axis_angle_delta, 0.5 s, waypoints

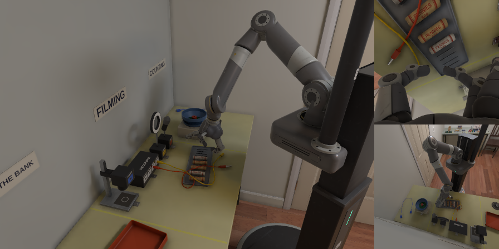R 465 204 65, 20 -6 -98, 97 18 18, 28, tips 0 -27 158, 30 125 157, 0 24 160, -30 117 164. Base. Camera -379 960 834, 70 -52 -49, -60 -80 -1

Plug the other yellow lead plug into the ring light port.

position: -2.3 -6.4 -0.6; rotation: 0.07 0.22 -0.97 34.2; thumb: 0.0 0.0 0.0; index: 0.0 0.0 0.0; middle: 0.0 0.1 0.0; ring: 0.0 0.7 -0.6
base: 0.0 0.0 0.0
